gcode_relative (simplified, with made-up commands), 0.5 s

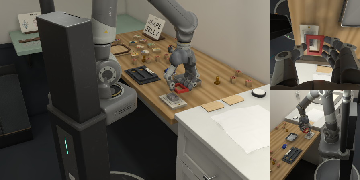R 359 -150 905, -6 2 -100, 95 -31 -6, 52, tips 0 -39 175, 30 36 178, 0 36 178, -30 36 178. Base. Camera -615 -887 1539, 60 64 -48, 71 -70 -3

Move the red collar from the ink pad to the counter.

G91 G1 X2.0 Y-1.5 Z0.6 A-1.0 B-2.7 C0.0 S37.5
